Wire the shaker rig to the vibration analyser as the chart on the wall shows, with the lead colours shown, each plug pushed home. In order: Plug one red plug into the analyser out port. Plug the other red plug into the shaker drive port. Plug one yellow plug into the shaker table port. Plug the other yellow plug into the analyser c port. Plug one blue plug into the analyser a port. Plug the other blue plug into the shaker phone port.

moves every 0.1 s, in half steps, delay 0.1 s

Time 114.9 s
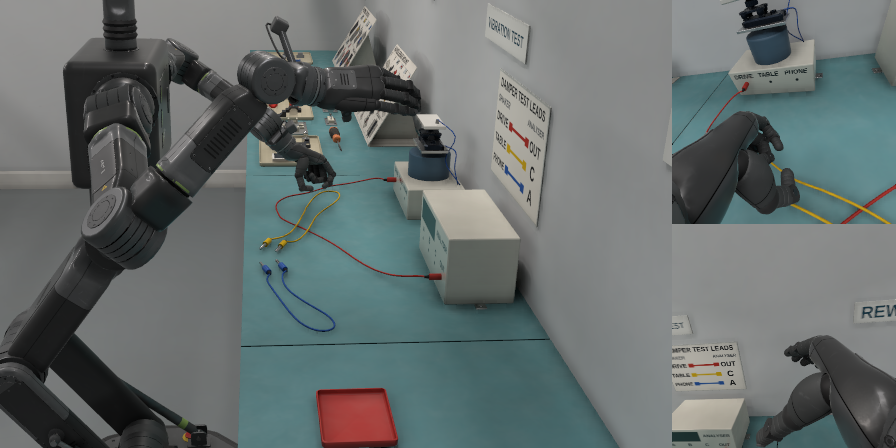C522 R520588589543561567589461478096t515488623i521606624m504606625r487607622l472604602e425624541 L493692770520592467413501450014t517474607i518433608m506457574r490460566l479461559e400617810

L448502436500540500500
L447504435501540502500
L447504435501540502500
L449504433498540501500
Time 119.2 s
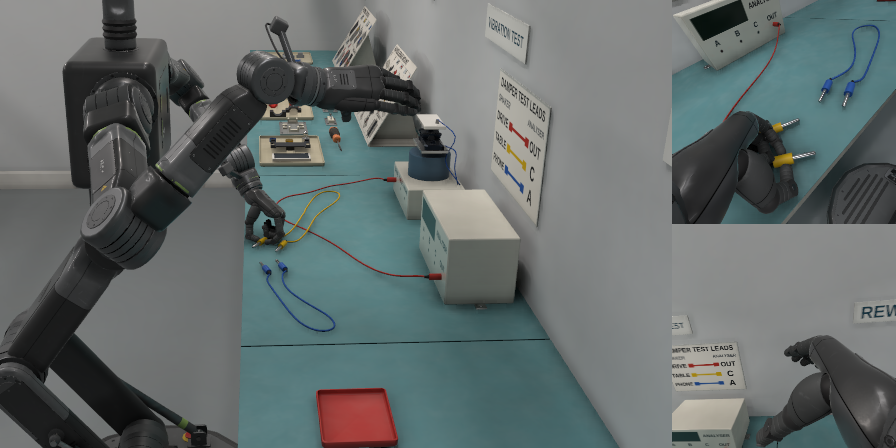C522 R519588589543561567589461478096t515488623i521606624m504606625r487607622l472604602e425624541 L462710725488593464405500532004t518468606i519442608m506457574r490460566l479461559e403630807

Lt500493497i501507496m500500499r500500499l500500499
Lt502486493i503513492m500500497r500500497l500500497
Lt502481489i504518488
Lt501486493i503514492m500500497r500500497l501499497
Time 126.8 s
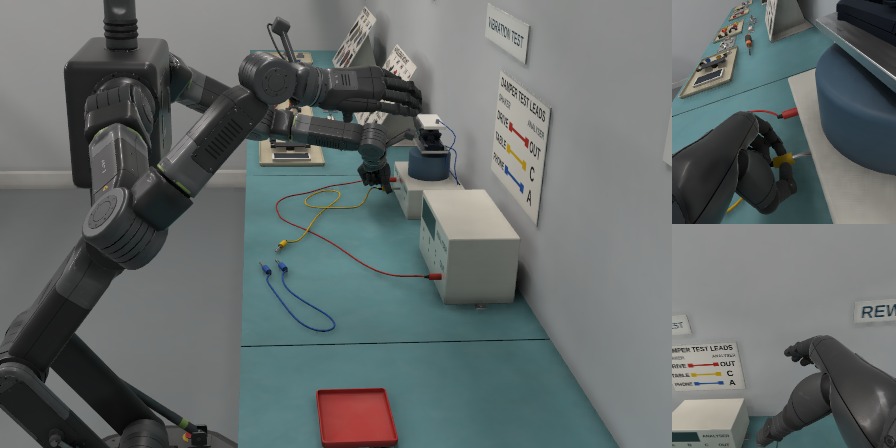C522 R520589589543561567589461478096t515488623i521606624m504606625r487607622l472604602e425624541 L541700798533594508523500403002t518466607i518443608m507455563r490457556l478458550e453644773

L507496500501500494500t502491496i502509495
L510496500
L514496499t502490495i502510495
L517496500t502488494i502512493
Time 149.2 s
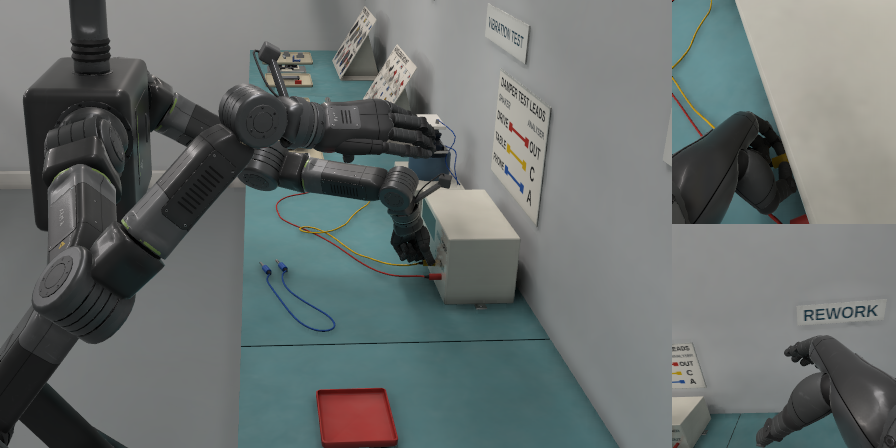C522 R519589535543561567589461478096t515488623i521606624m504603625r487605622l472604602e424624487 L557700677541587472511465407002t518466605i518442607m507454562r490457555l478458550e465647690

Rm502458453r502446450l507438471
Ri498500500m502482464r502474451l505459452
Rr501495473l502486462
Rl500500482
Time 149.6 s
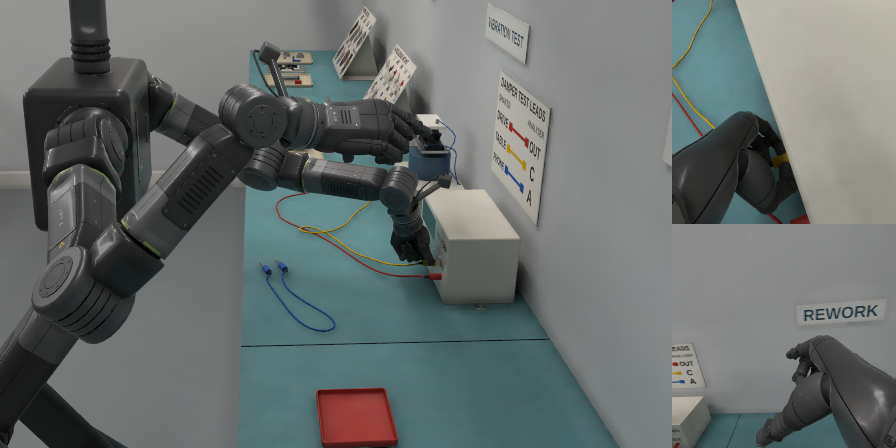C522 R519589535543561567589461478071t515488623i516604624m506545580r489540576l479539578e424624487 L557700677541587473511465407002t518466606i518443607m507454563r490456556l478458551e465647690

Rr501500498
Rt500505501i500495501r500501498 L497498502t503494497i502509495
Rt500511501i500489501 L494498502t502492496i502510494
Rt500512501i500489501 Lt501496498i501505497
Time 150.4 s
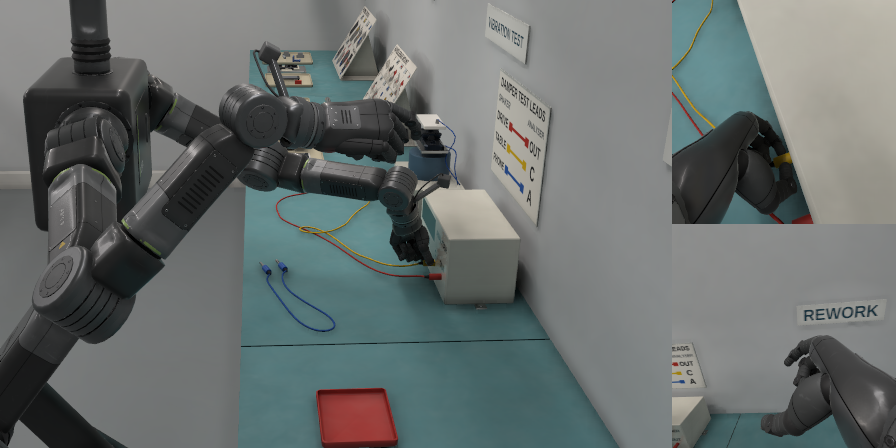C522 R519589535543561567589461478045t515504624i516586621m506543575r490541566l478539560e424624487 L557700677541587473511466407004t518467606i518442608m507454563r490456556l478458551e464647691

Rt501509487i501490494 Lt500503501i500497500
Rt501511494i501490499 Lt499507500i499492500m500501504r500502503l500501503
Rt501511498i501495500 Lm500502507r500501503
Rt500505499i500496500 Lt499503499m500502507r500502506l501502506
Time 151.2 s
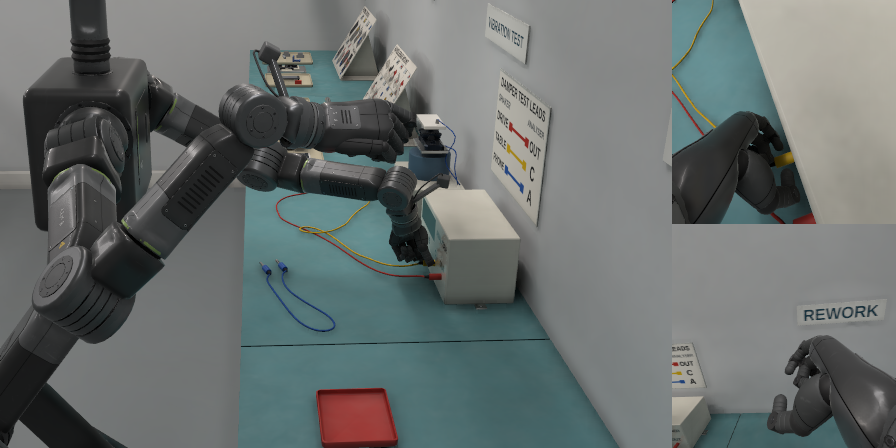C522 R519589535543561567589461478017t517523606i517568608m506543575r490541566l478539560e424624487 L556700677541587473511465407015t517474606i517433608m506457573r490459561l478460557e464647691

Rt500502499i501497499m500500499l501501499 L444452499503508498500m500500501r500500502l501501502
Rt500501500i500501500 L428448503506518498500r500500502e459522570
Ri500501500 L418450513510528497500r500500502e451516583
L419456525512534496500
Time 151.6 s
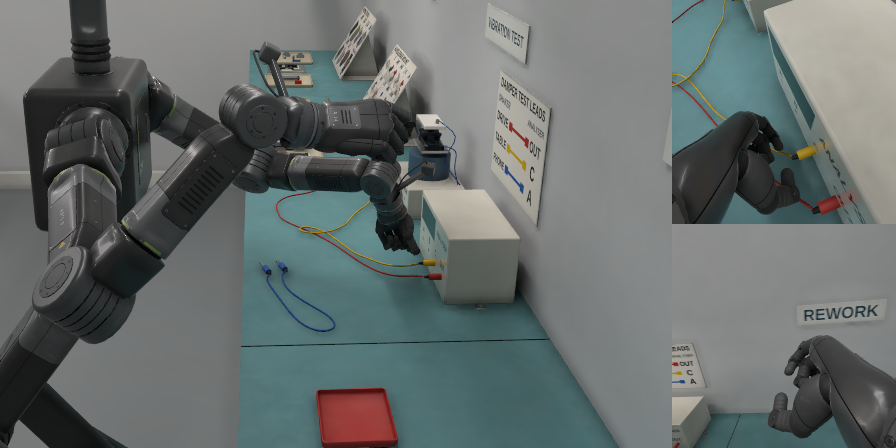C522 R519589535543561567589461478014t517526606i518566607m506543574r490541566l479539560e424624487 L547692676541587472505468406014t517474606i517432608m506457574r490459564l479461559e458652701

Rm500500501 L424462535512536496500r500501501
L429466542512538496500r500501501
L430468544512538496500
L431468545512536496500
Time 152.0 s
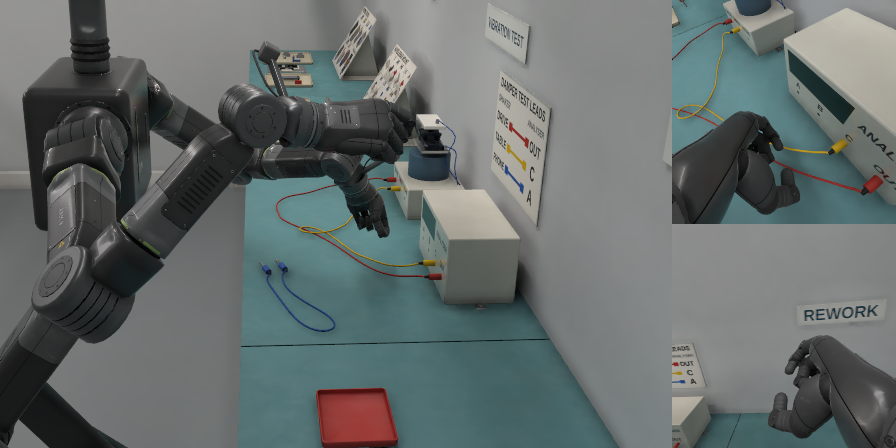C522 R519589535543561567589461478014t517526606i517568608m506543574r490541566l479540559e424624487 L531684682537588471482476405014t517474606i517432608m506457574r490460566l479461559e446653718

L431468545512536496500
L431470545512536496500e433460581
L434470546512536496500
L434468546512536496500
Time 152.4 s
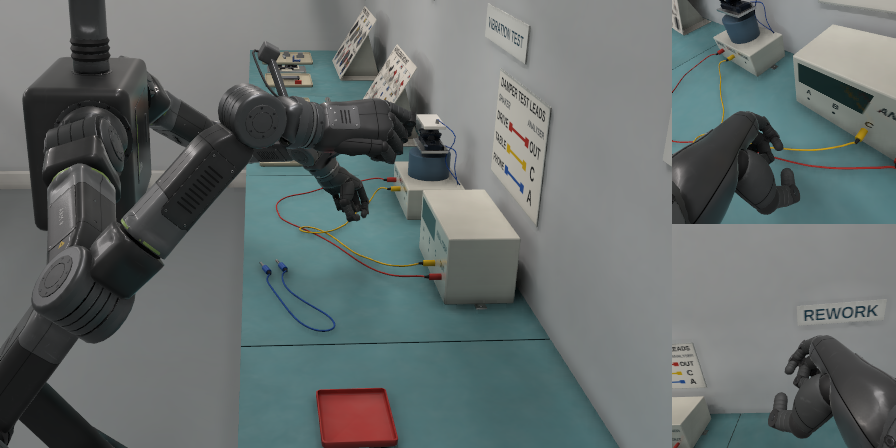C522 R519589535543561567589461478015t517526606i517568608m506543575r490541566l479540559e424624487 L517678691532590470458486411014t517474606i517432608m506457574r490460566l479461559e433648734

L431468545512536496500
L435468543512534496500
L440470539512532496500
L450476534510528497500
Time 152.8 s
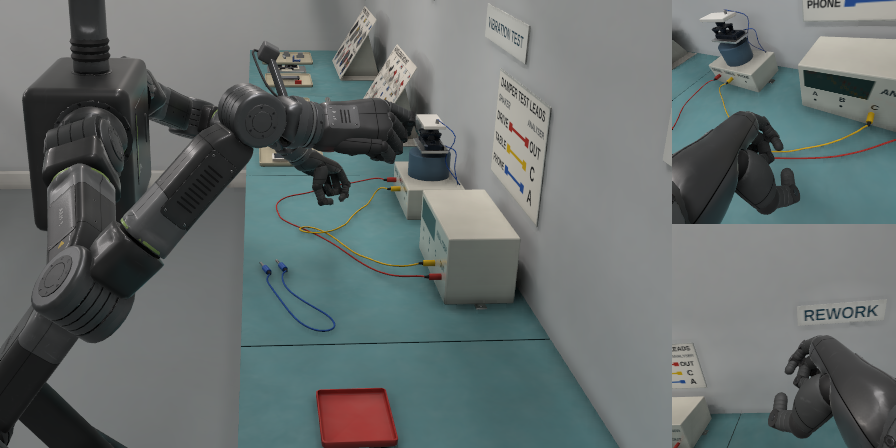C522 R519588536543561567589461478015t517526606i517568608m506543575r490541566l479540559e424624487 L504672700528592471437495423014t517474606i517432608m506457574r490460566l479461559e417636748

L463484524506520498500
L481490514502512499500
hold
L500498503
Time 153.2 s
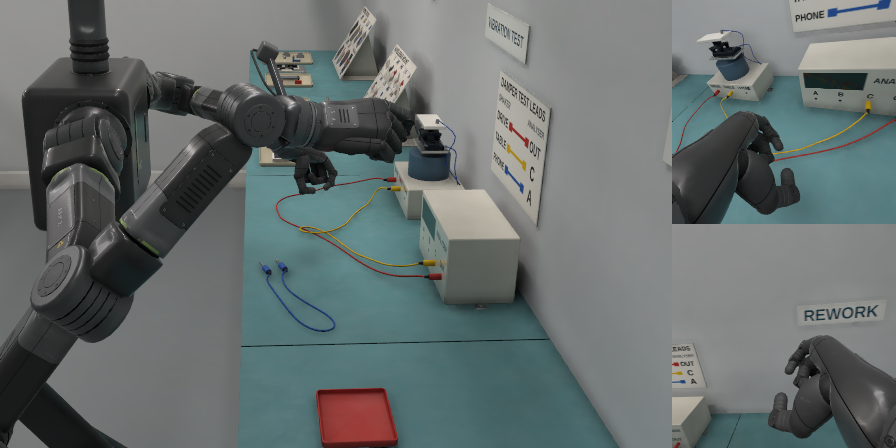C522 R519588536543561567589461478015t517526606i517568608m506543575r490541566l479540559e424624487 L496669705525593472426500433014t517474606i517432608m506457574r490460566l479461559e406624754

hold
hold
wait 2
L503500500
R501498502
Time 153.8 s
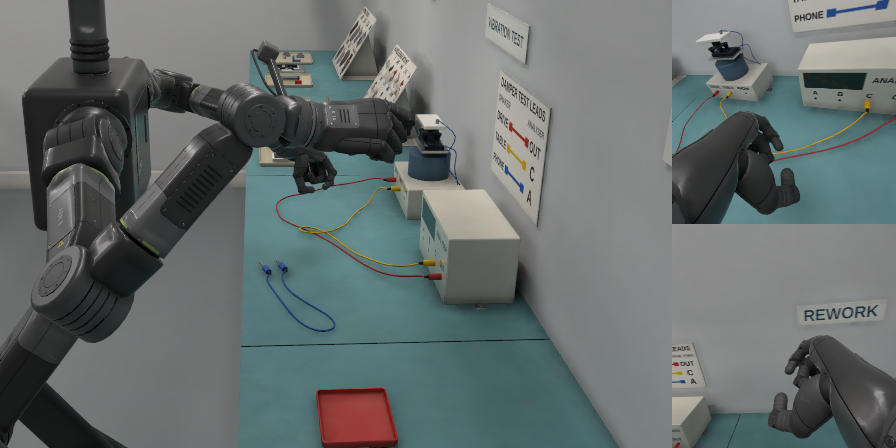C522 R519588536543561567589461478015t517526606i517568608m506543575r490541566l479540559e424624487 L495668705525592471426500433014t517474606i517432608m506457574r490460566l479461559e405624755

hold
hold
hold
B500501500
B499506500
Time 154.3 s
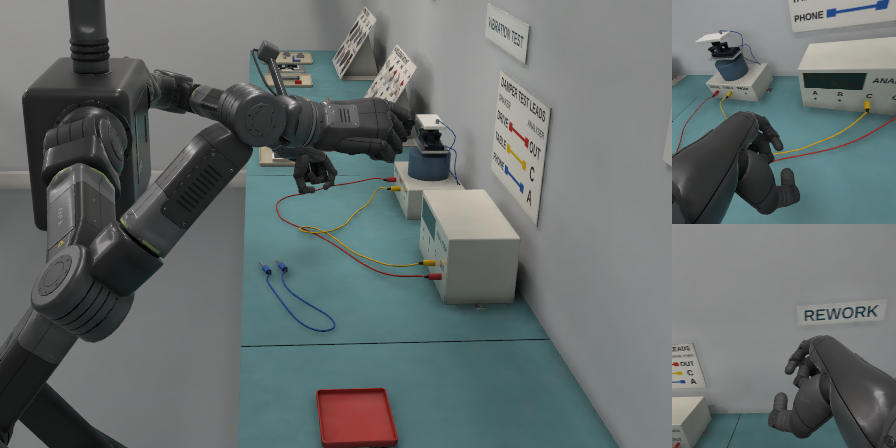C522 R519588536543561567589461478015t517526606i517568608m506543575r490541566l479540559e424624487 L496669705525592472426500433014t517474606i517432608m506457574r490460566l479461559e406624755

B499512500
L499502506500500500500 B498518500
B498524500
B497530500
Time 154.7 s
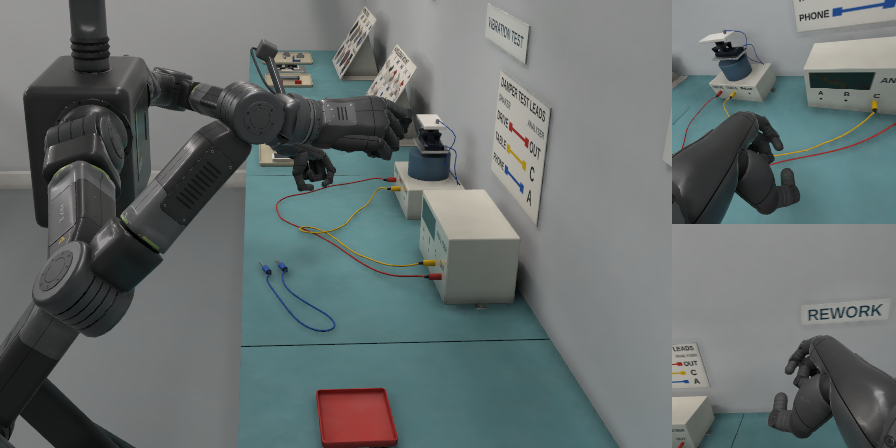C522 R518589541543561567589461478015t517526606i517568608m506543575r490541566l479540559e423624492 L495669710525593472426500433014t517474606i517432608m506457574r490460566l479461559e405624759

B496536500
B496541500
B495546500
B495549501
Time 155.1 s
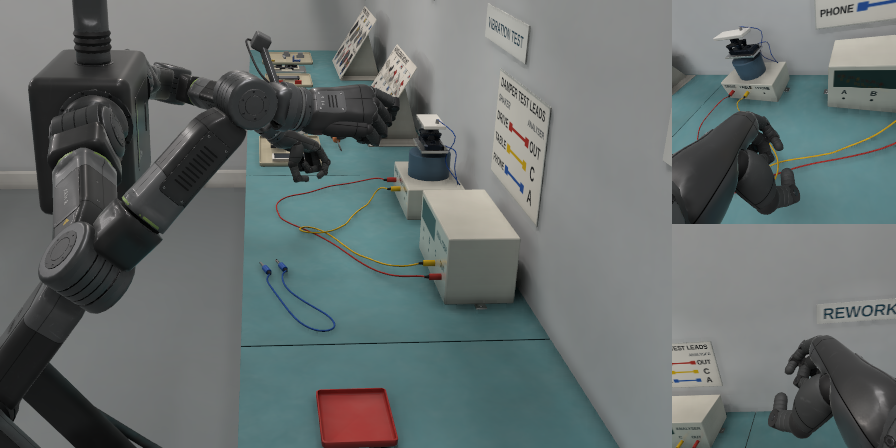C522 R515588558543561567589461478015t517526606i517568608m506543575r490541566l479540559e420624507 L492669727525593472426500433014t517474606i517432608m506457574r490460566l479461559e402624775

B494554501
B494559500
B494562500
B493564500
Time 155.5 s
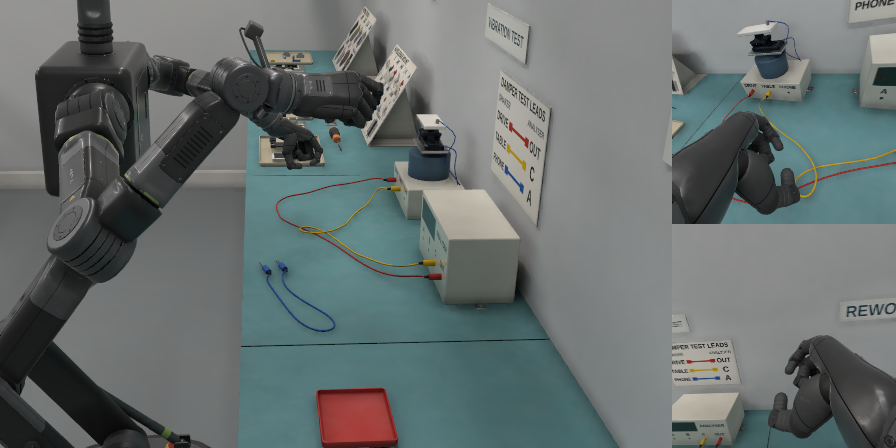C522 R510588582543561567589461478015t517526606i517568608m506543575r490541566l479540559e416624530 L487669751525593472426500433014t517474606i517432608m506457574r490460566l479461559e397624798

B493566500
B493568500
B493569501
B493569501
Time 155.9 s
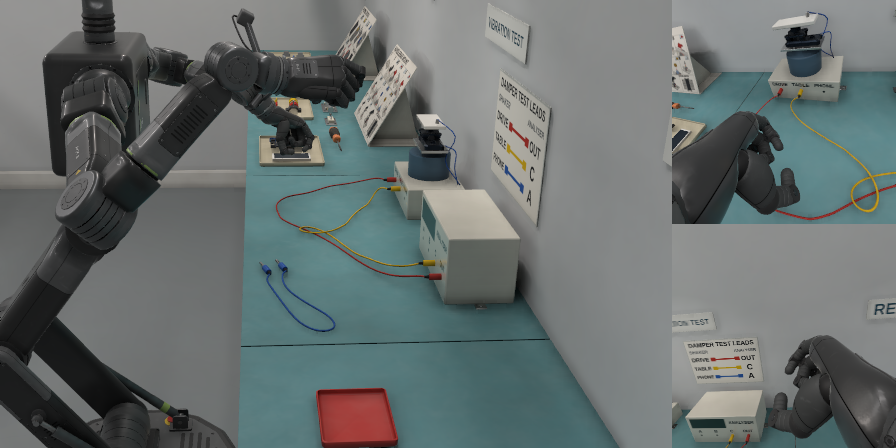C522 R504588611543561567589461479015t517526606i517568608m506543575r490541566l479540559e411624559 L481669780525593472426500433014t517474606i517432608m506457574r490460566l479461559e392624826

B493569500
B493567500
B493567500
B493565501
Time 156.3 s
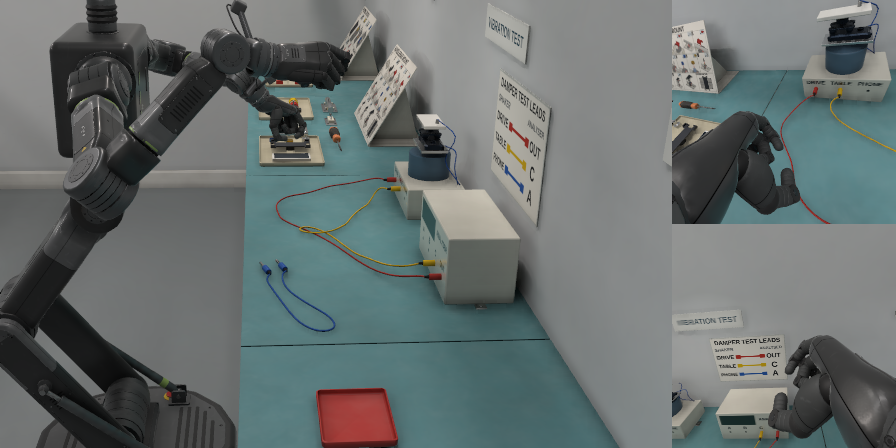C522 R499588641543561567589461479015t517526606i517568608m506543575r490541566l479540559e405624589 L475669810525593472426500433014t517474606i517432608m506457574r490460566l479461559e386624856

B493562501
B494560500
B495557500
B495552500
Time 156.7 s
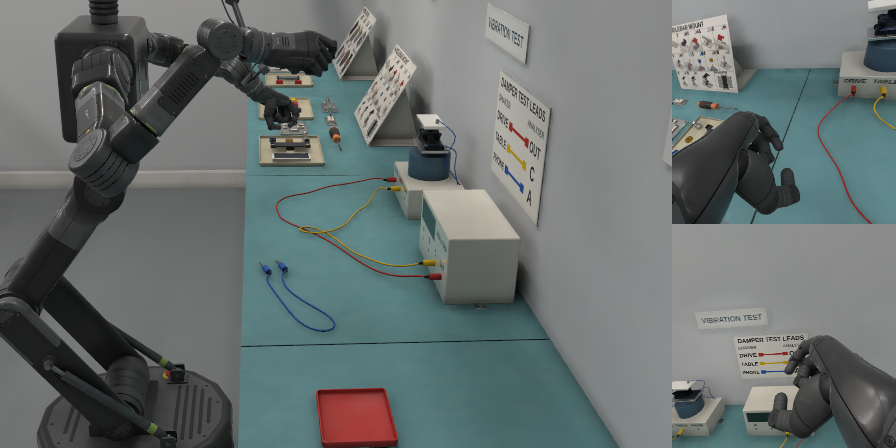C522 R493588668543561567589461479015t517526606i517568608m506543575r490541566l479540559e400624616 L470669837525593472426500433014t517474606i517432608m506457574r490460566l479461559e380624883

B495547500
B495543500
B496538501
B497532500
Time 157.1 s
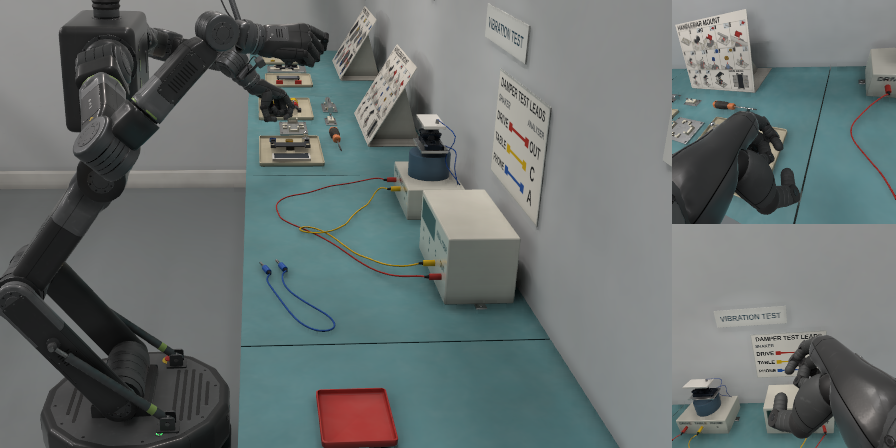C522 R490588689543561567589461479015t517526606i517568608m506543575r490541566l479540559e396624637 L466669858525593472426500433014t517474606i517432608m506457574r490460566l479461559e376624905

B497528500
B498521500
B498515500
B499508500
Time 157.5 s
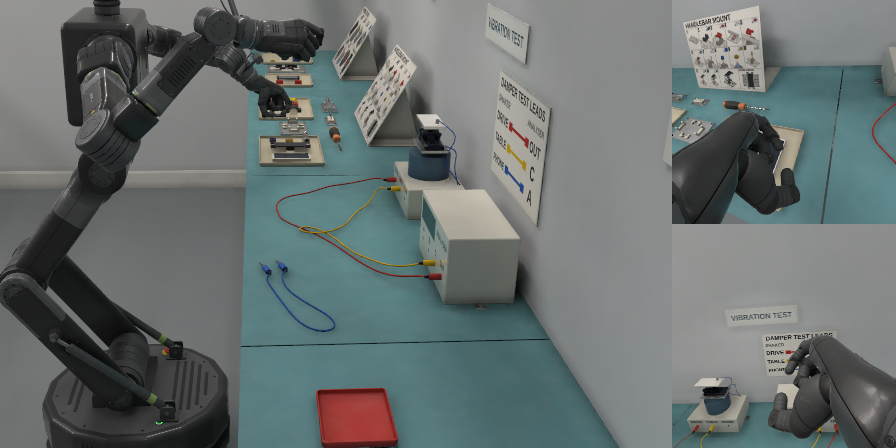C522 R487588700543561567589461479015t517526606i517568608m506543575r490541566l479540559e393624650 L464669869525592472426500433014t517474606i517432608m506457574r490460566l479461559e373624917

hold
hold
hold
hold
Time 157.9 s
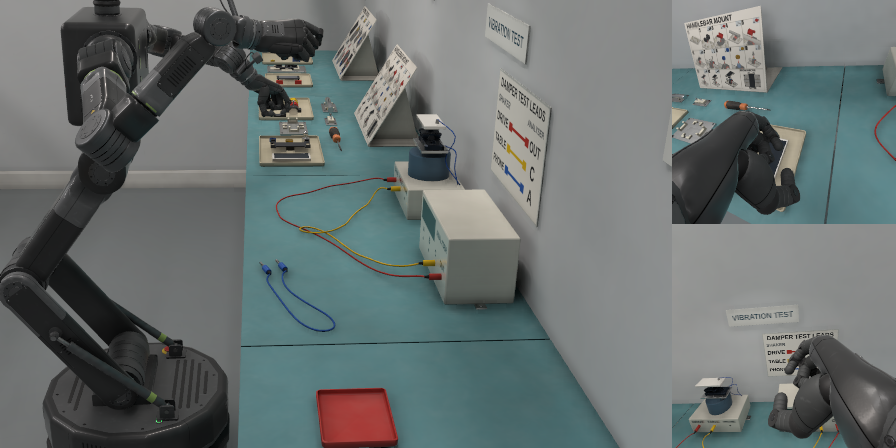C522 R487588700542561567590461479015t517526606i517568608m506543575r490541566l479540559e393624652 L463669869525593472426500433014t517474606i517432608m506457574r490460566l479461559e373624919

hold
hold
hold
R501498504503498500500
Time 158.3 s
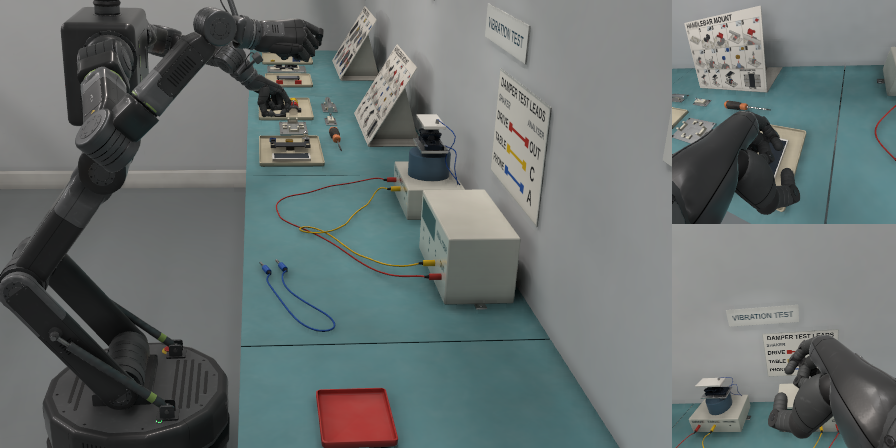C522 R487588701542561567590461479015t517526606i517568608m506543575r490541566l479540559e393624652 L463669869525593472426500433014t517474606i517432608m506457574r490460566l479461559e373624919

R498498511507496502500
R497498520511494505500
R496496525514492505500e499494498
R494494532518488507500e498490497
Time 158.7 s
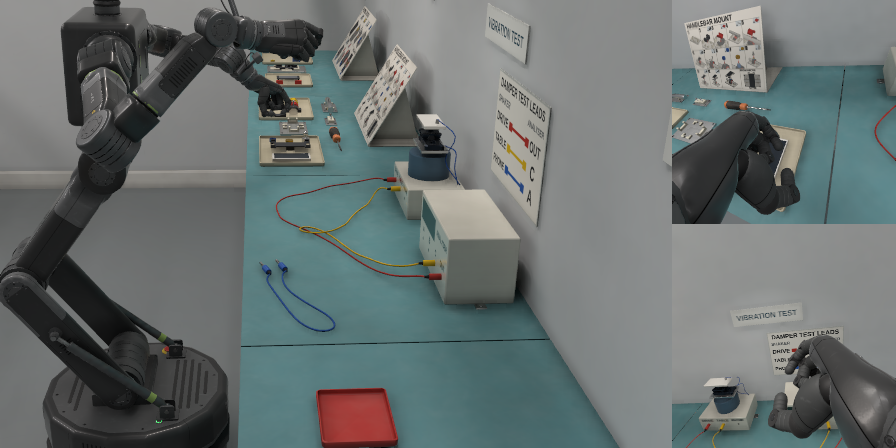C522 R487588703539558571591464480015t517526606i517568608m506543575r490541566l479540559e393624652 L463669869525593472426500433014t517474606i517432608m506457574r490460566l479461559e373624919

R493494538524486509500e502492499
R491492541528484512500e502494499
R487488544532482514500e502494499
R485484548536482518500e504494499
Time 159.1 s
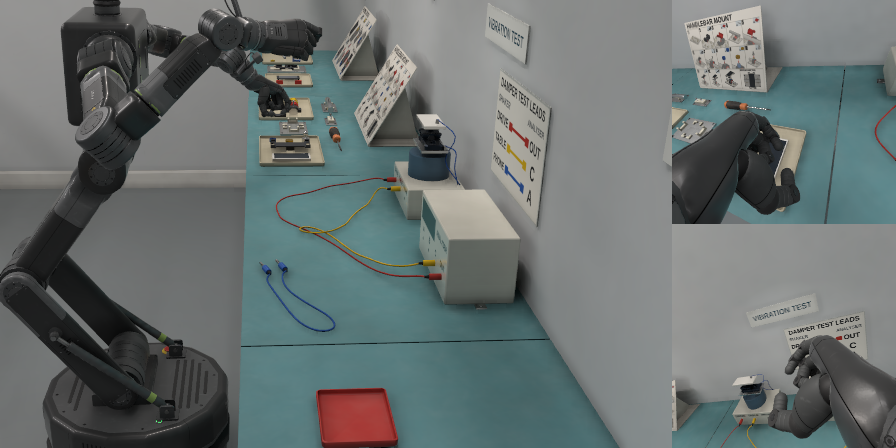C522 R484586711528548583595473484015t517526606i517568608m506543575r490541566l479540559e393623651 L463669869525593472426500433014t517474606i517432608m506457574r490460566l479461559e373624919

R484484549541480522500e504492499
R484480546545480524500e504490499
R485476543547480527500e500490497
R486472538552480531500e502488499
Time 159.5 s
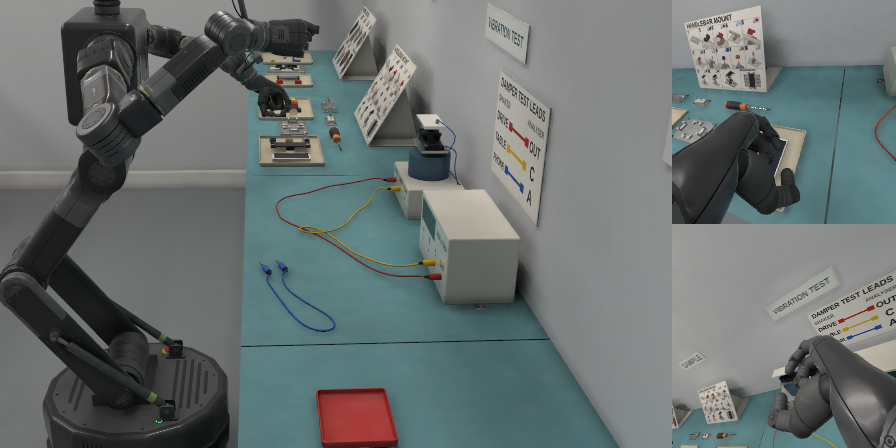C522 R480582721510524596599492492015t517526606i517568608m506543575r490541566l479540559e394621651 L463669869525593472426500433014t517474606i517432608m506457574r490460566l479461559e373624919

R489470533556482536500e502490499
R494468526558482542500e500488497
R500468517560484545500e500486497
R508468507564486550500e498486497
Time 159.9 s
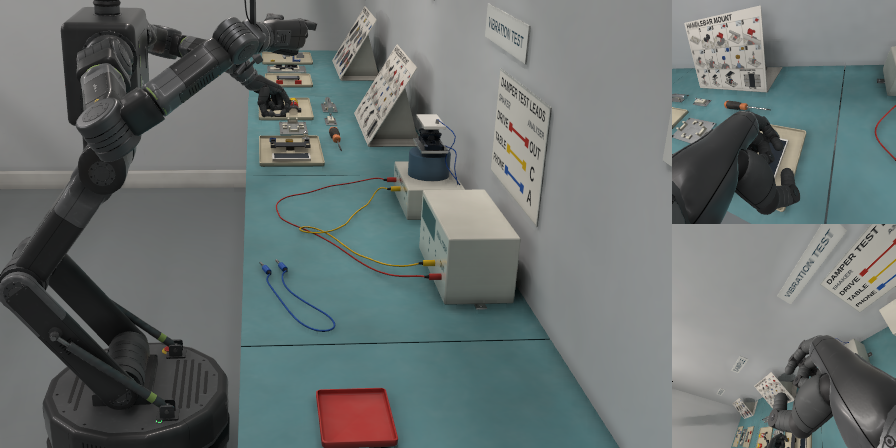C522 R478575727496487599598519507015t517526606i517568608m506543575r490541566l479540559e394618650 L463669869525593472426500433014t517474606i517432608m506457574r490460566l479461559e373624919

R516472498565488554500e502488499
R526476491568490559500e498484497
R536484481569492564500e498484497
R546494471571494567500e495486496
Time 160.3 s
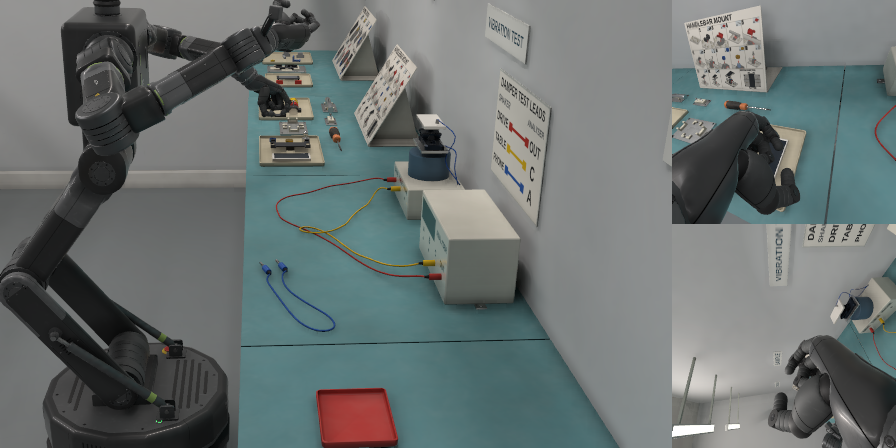C522 R482568726503443582583547529015t517526606i517568608m506543575r490541566l479540559e394615650 L463669869525593472426500433014t517474606i517432608m506457574r490460566l479461559e373624919

R553508461571496570500e496486498
R561524455571500574500e492484496
R565540450571502577500e492486496
R564558446572504578500e492486496
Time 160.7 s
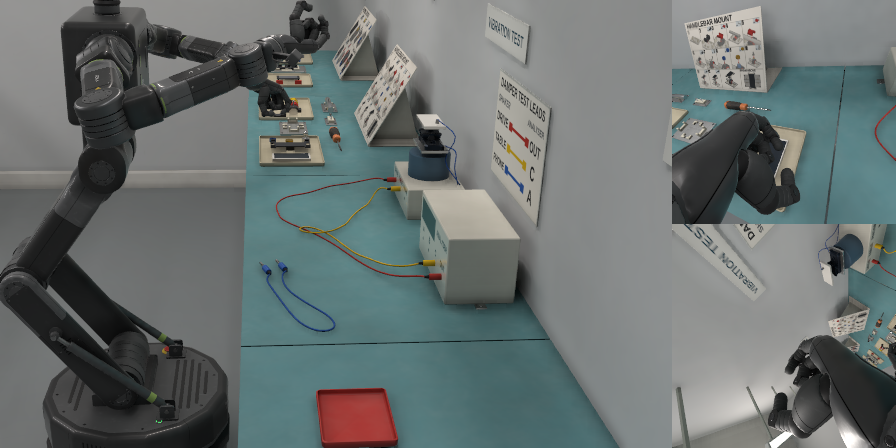C522 R494570717537420548555560558015t517526606i517568608m506543575r490541566l479540559e393612649 L463669869525593472426500433014t517474606i517432608m506457574r490460566l479461559e373624919

R562574442572508581500e492482496
R556592444570510582500e493486498
R546606444570512582500e489486495
R534622448570514582500e489486495
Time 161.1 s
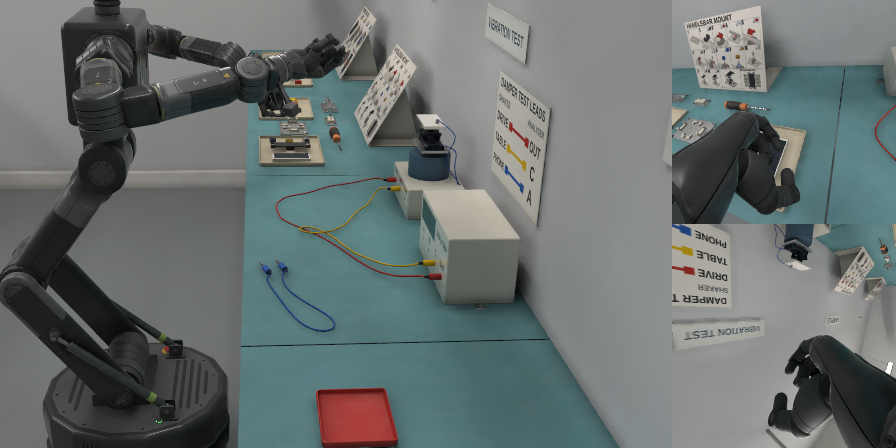C522 R508586704580440508527547584015t517526606i517568608m506543575r490541566l479540559e392609649 L463669869525593472426500433014t517474606i517432608m506457574r490460566l479461559e373624919

R519630451569518584500e490486497
R505636456569520584500e489490498
R490640463567522582500e488490497
R475642469565524582500
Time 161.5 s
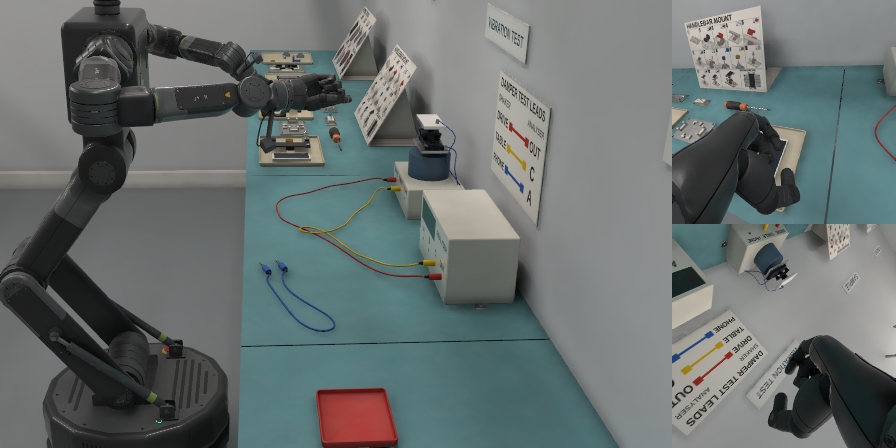C522 R512615693598497481520516597015t517526606i517568608m506543575r490541566l479540559e390607648 L463669869525593472426500433014t517474606i517432608m506457574r490460566l479461559e373624919

R461636474562524578500
R450632479558526576500
R442626478556528573500
R436618477552530571500
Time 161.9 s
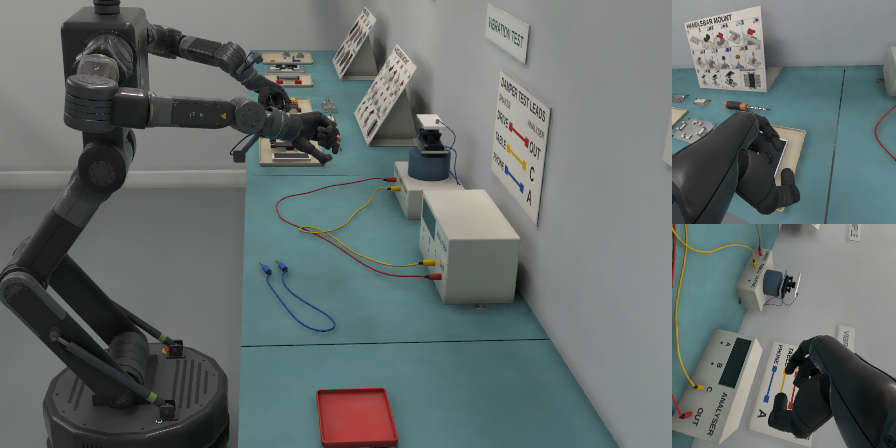C522 R503645687580556476535490593015t517526606i517568608m506543575r490541566l479540559e387605648 L463669869525593472426500433014t517474606i517432608m506457574r490460566l479461559e373624919

R432610475548530569500
R431598476544530564500
R433584480541530557500e492502499 Le500498500
R434572484539530553500
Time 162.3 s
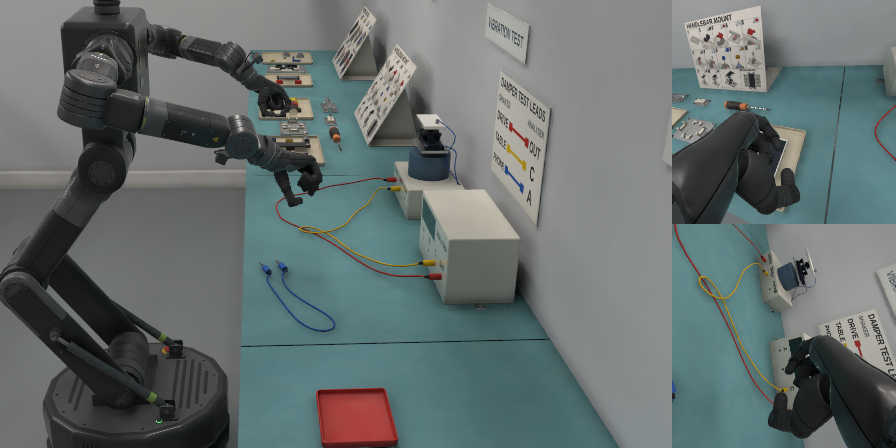C522 R488668683541590488560483578015t517526606i517568608m506543575r490541566l479540559e386603647 L463669869525593472426500433014t517474606i517432608m506457574r490460566l479461559e373624919

R433562487538530552500
R436554490535528548500
R445540493531524539500
R454530494529522533500
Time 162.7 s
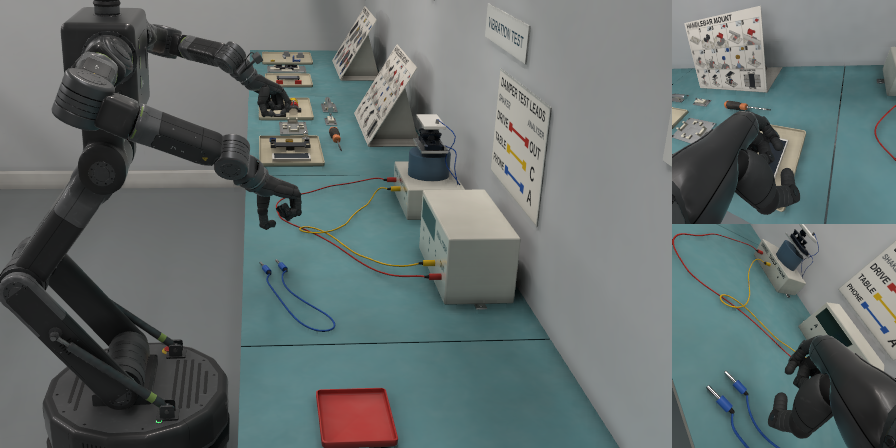C522 R474680681509599507578489561015t517526606i517568608m506543575r490541566l479540559e384603647 L463669869525593472426500433014t517474606i517432608m506457574r490460566l479461559e373624919

R459524495527520530500
R464518499523516528500
R470514500519514523500
R477508499516512518500
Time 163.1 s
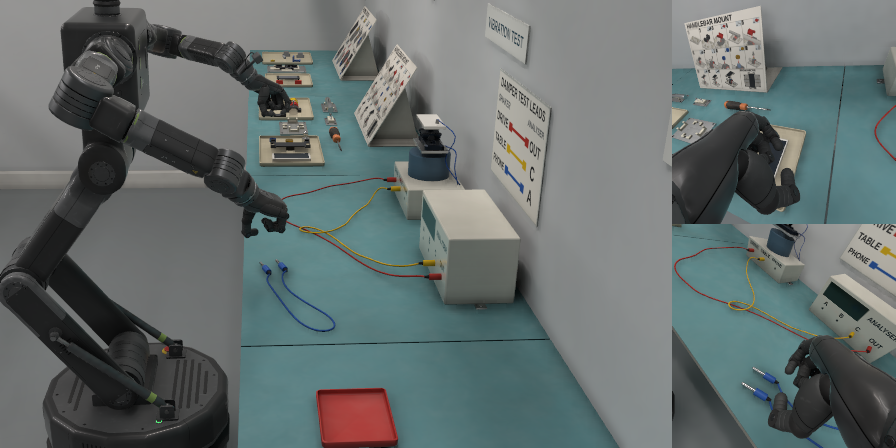C522 R465685681491596525587496549015t517526606i517568608m506543575r490541566l479540559e383602647 L463669869525593472426500433014t517474606i517432608m506457574r490460566l479461559e373624919

R483506500512510513500
R488504501509508509500
R493502500506506505500
hold
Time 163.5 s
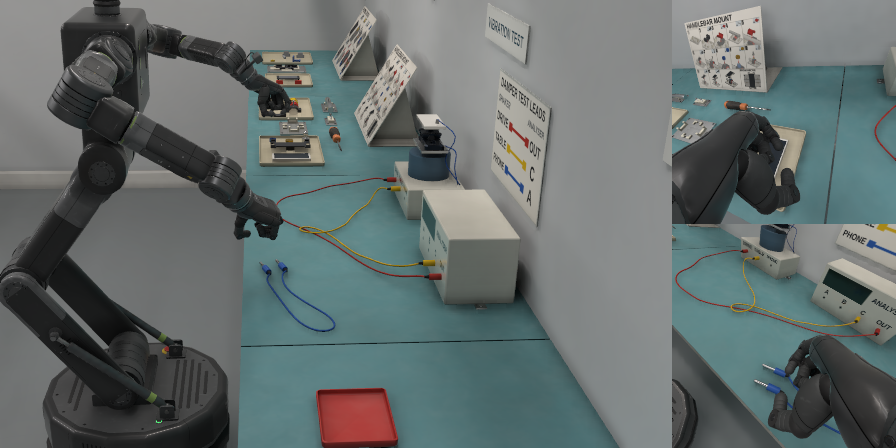C522 R461686681485593534591499542015t517526606i517568608m506543575r490541566l479540559e383602647 L463669869525593472426500433014t517474606i517432608m506457574r490460566l479461559e373624919

hold
R501502502
R505514504
R510534507
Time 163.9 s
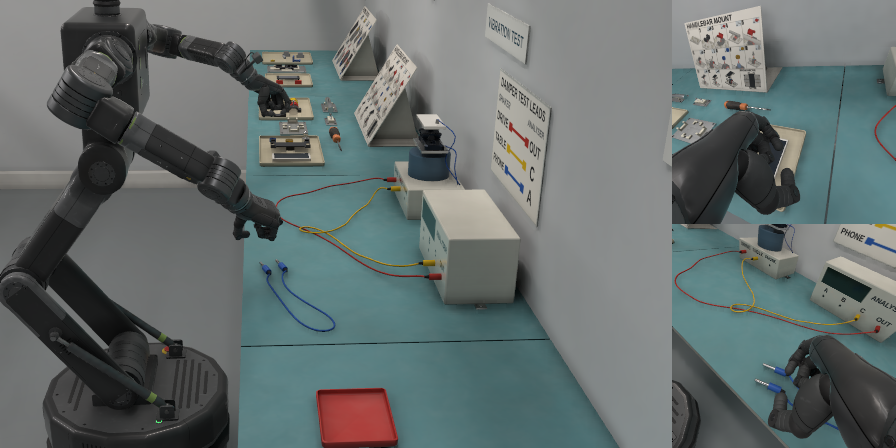C522 R461687681485593534591500542015t517526606i517568608m506543575r490541566l479540559e383602647 L463669869525593472426500433014t517474606i517432608m506457574r490460566l479461559e373624919

R520560510498500501500
R525580514
R522580513498502501500
R514568512
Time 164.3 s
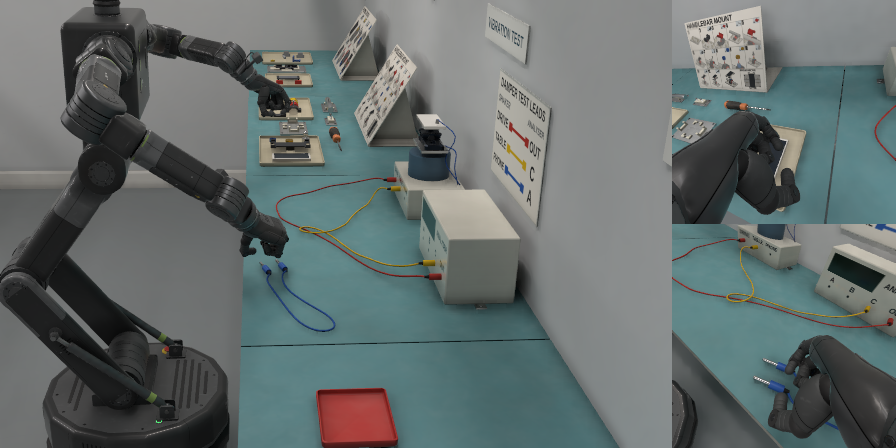C522 R465699683484593534591500542015t517526606i517568608m506543575r490541566l479540559e388609648 L463669869525593472426500433014t517474606i517432608m506457574r490460566l479461559e373624919

R503546508
R494532505
R489522498
R490516497
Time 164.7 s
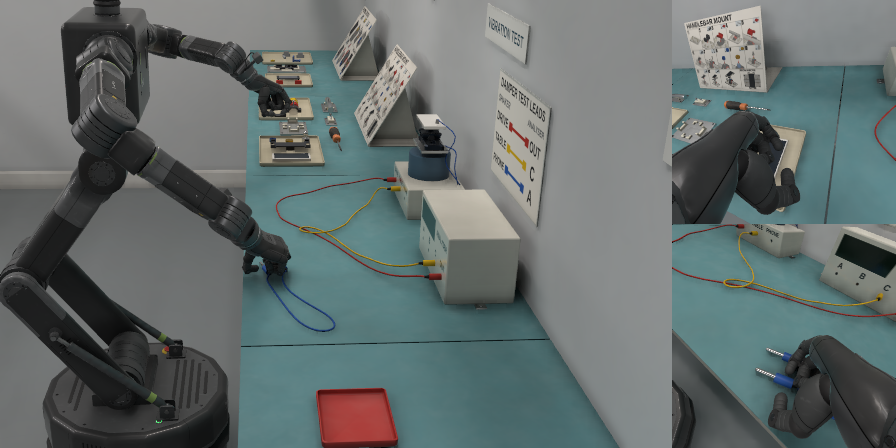C522 R465709684484593534591501541015t517526606i517568608m506543575r490541566l479540559e392616650 L463669869525593472426500433014t517474606i517432608m506457574r490460566l479461559e373624919

R493510498500500500500
hold
hold
Rt500502500i500497500
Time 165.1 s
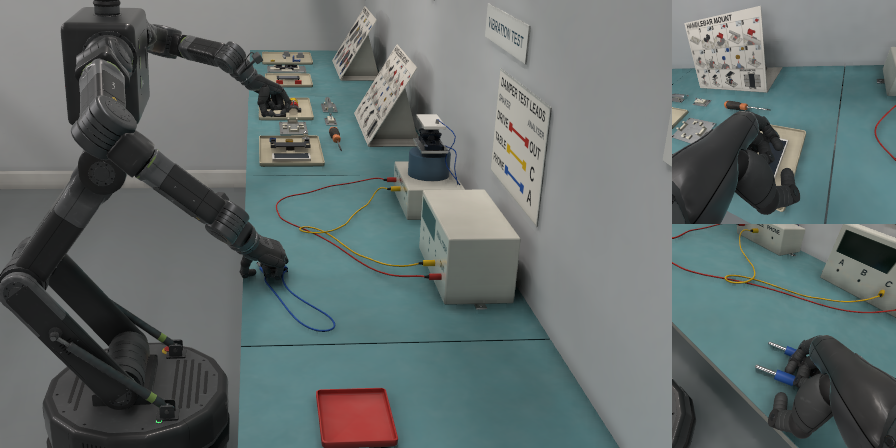C522 R464710684484593534591500541014t517526606i517568608m506543575r490541566l479540559e392617650 L463669869525593472426500433014t517474606i517432608m506457574r490460566l479461559e373624919

Rt500505500i500495500
hold
Ri501495500
Rt500502500i500495500
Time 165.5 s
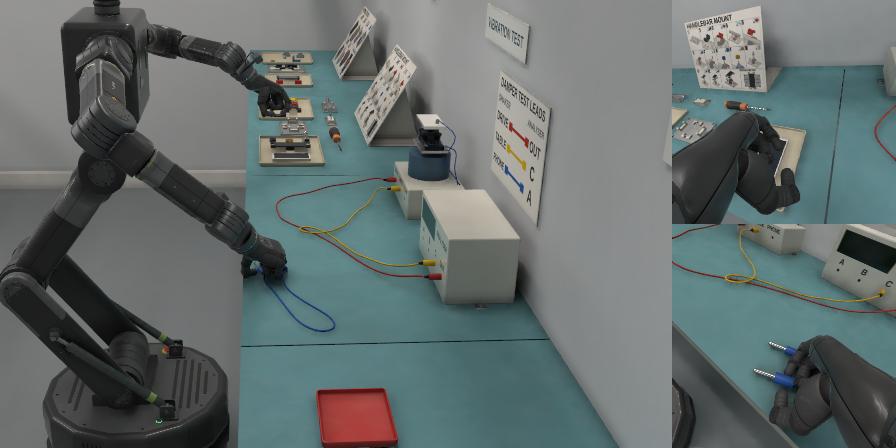C522 R464710684484593534591501541008t517530606i518564608m506543575r490541566l479540559e392617650 L463669869525593472426500433014t517474606i517432608m506457574r490460566l479461559e373624919

hold
Rt500502500i500495500
Rt500503500i500495500
Rt500503500i500498500
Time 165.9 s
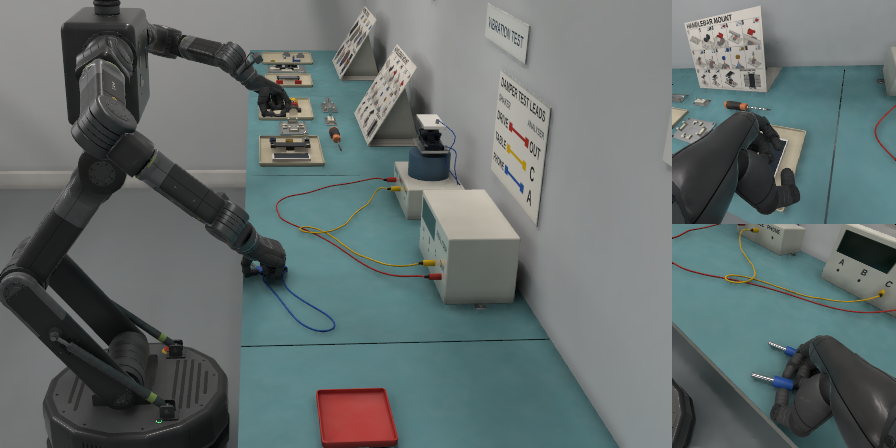C522 R464710684484593534591501541004t517532606i518559608m506543575r490541566l479540559e392617650 L463669869525593472426500433014t517474606i517432608m506457574r490460566l479461559e373624919

Rt501502499i501497498m500500499
Rt501509495i502491494m500500497r500500497l500500498
Rt502515491i503485490
R501496502t501512494i502488493m500500497r500500497l500500497
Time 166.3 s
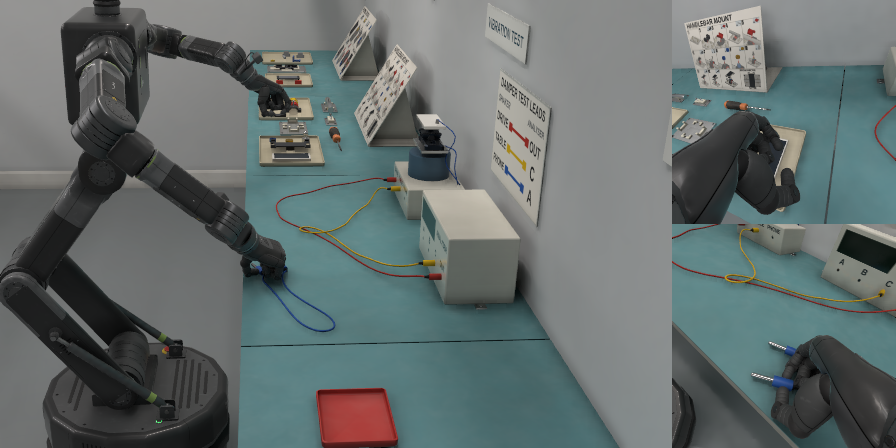C522 R464711684484593534591501541001t518534605i519557607m506543573r490541564l479540558e392617650 L463669869525593472426500433014t517474606i517432608m506457574r490460566l479461559e373624919

R501488502t501506497i501493497m500500497r500500497
R501474502i500494498m500500497l501501498
R500458500m500500497r500500497l501501498
R500444500m500500497l500501498
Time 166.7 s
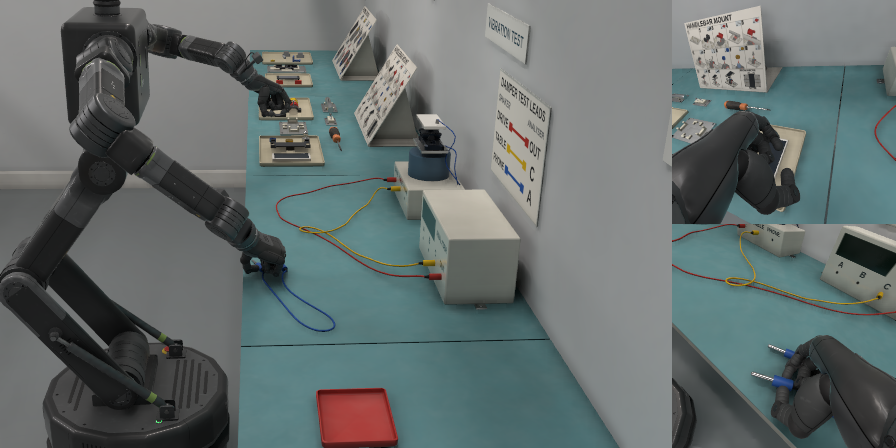C522 R464708684484593534591501541001t518534606i518557608m506543569r490540561l479540555e391616649 L463669869525593472426500433014t517474606i517432608m506457574r490460566l479461559e373624919

R501438502t500505497i501493496m500500497r500501497l500500498
R501440502
R501452502m500500497r500501497l500501498
R501466502
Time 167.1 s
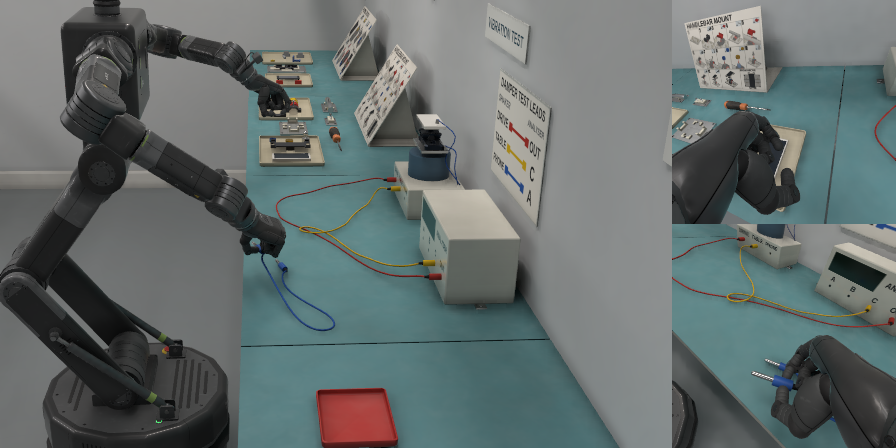C522 R464696684484593534591501541001t518534606i518558608m506543566r490541558l479541553e388609648 L463669869525593472426500433014t517474606i517432608m506457574r490460566l479461559e373624919

R501482502
Rm500501499r500501499l500500499
hold
hold
B504502500
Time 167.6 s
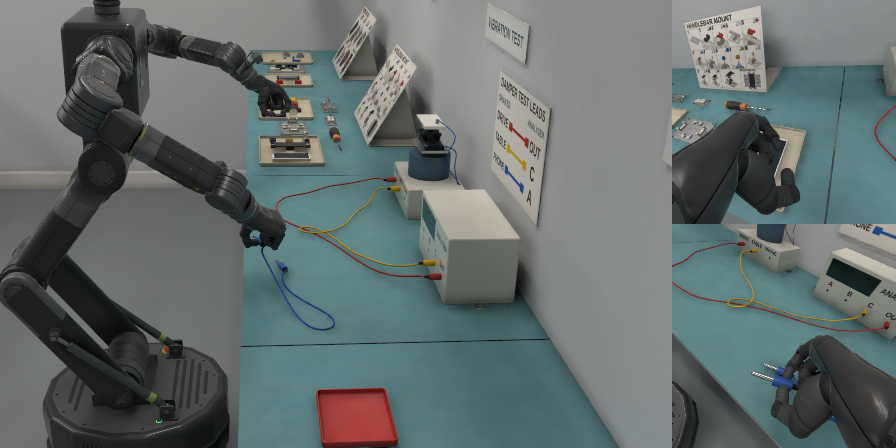C522 R464693684484593534591501541001t518534606i518558608m506544563r490542556l478542551e387607648 L463669869525593472426500433014t517474606i517432608m506457574r490460566l479461559e373624919

B515508500
B528515500
B537520500
R511498509 B538521500
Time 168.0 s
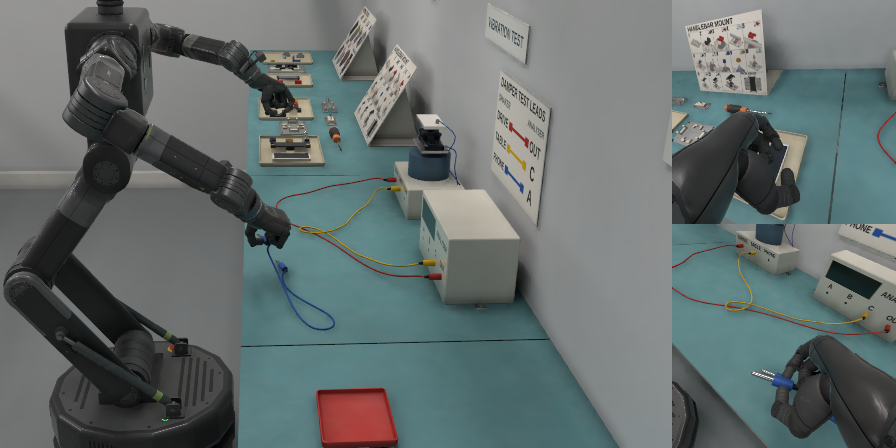C522 R469693687485593534591500541002t518534606i518558608m506544563r490542556l478541551e393607652 L468668872526593472426501433014t517474606i517432608m506457574r490460566l479461559e379624923

B531518500
B517510500
hold
hold
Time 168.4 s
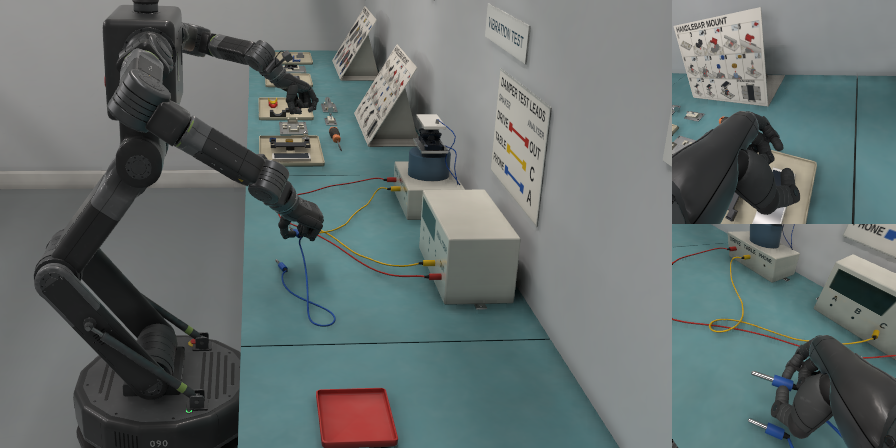C522 R484693698483593533591502541002t518534606i518558608m506544563r490542556l478541551e405607660 L484670883524593471426499433014t517474606i517432608m506457574r490460566l479461559e391624931

hold
hold
hold
hold
